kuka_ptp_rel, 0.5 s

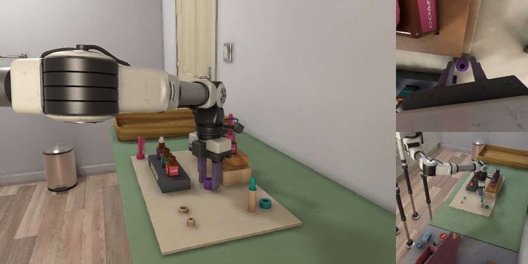R joints 30 93 -99 93 -87 81 -155, 763 151 28, 0 0 -100, 61 -79 0, 39. Torso joints 632. Base. Camera 705 -551 355, 4 96 -27, 100 -4 0

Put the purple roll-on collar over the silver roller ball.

PTP_REL {A1 -0.06, A2 -0.21, A3 -0.18, A4 -0.07, A5 -0.15, A6 -0.17, A7 -0.01}
GRIP(23.3)
